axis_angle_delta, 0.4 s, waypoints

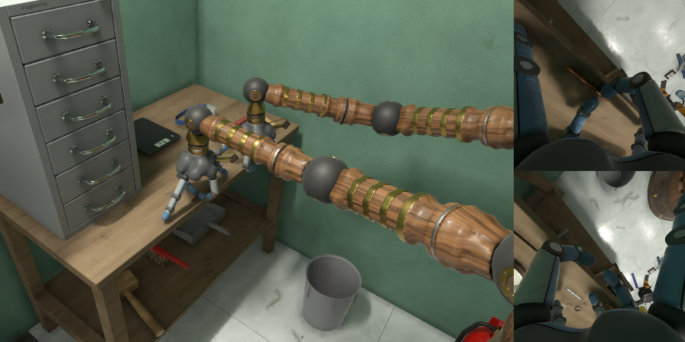R 819 -199 36, -8 -1 -100, -17 99 0, 29, tips 0 -24 163, 146 0 158, 0 24 163, -146 0 158. L 894 21 8, 3 0 -100, -100 -1 -3, 12, tips 0 16 161, 142 0 162, 0 -15 160, -144 0 160. Camera 240 758 860, 41 -68 -60, -82 -56 8

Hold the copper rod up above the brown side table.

right position: 0.0 0.0 0.0; gripper: 2.9; thumb: 0.0 0.0 0.0; index: 0.0 0.0 0.0; middle: 0.0 0.0 0.1; ring: 0.0 0.0 0.0
left position: 0.2 -0.1 -1.1; rotation: -0.47 -0.38 -0.80 0.6; gripper: 1.7; thumb: 0.0 0.2 0.1; index: 0.5 0.0 -0.4; middle: 0.0 -0.3 0.2; ring: -0.3 0.0 -0.3
